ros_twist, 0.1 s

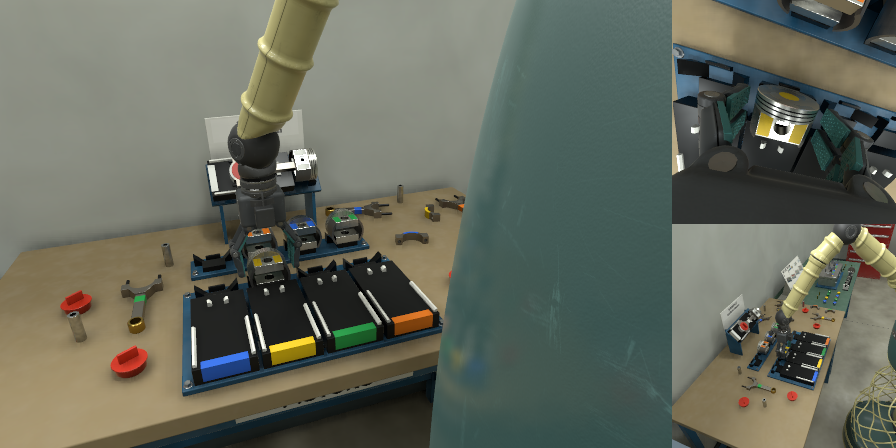R 749 -52 68, 1 0 -100, -27 -96 0, 89. Base. Camera 61 226 473, 77 -49 -41, -55 -83 -4

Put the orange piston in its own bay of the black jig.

twist: {linear: {x: 0.145, y: -0.040, z: 0.147}, angular: {x: 0.00, y: 0.00, z: 0.00}}
gripper: {position: 0.089}
cmd_vel: {linear: {x: 0.000, y: 0.000}, angular: {z: 0.00}}
